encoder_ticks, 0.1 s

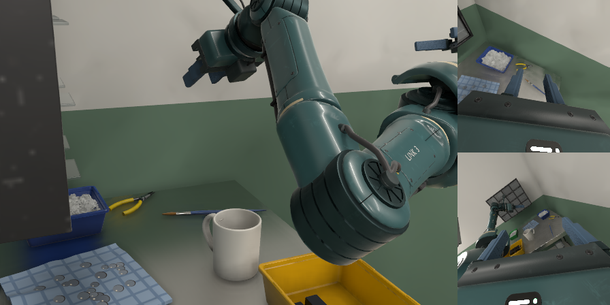R joints 47 15 4 136 -87 86 23, 326 -68 1265, 19 98 -7, 93 -20 -31, 110. L joints 99 125 -55 134 -88 71 29, 301 479 1211, 81 19 -55, 25 -97 3, 42. Torso joints 394. Camera -417 754 1334, 86 -39 -31, -41 -91 3
2586,2221,2090,3597,1055,3030,2306,110,3169,3465,1419,3578,1049,2859,2375,42,394

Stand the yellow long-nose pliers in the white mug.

2587,2221,2089,3595,1055,3030,2307,110,3100,3410,1364,3612,870,2847,2573,42,394
